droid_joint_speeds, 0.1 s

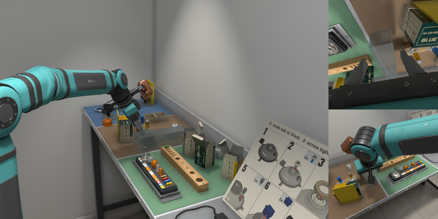R joints -54 -3 106 -20 60 53, 487 468 99, 41 6 -91, -14 99 0, 76. Camera 287 -698 636, 24 90 -36, 97 -25 2

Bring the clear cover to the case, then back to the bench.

[0.23, 0.26, -0.18, 0.06, -0.15, -0.22, 0.31]
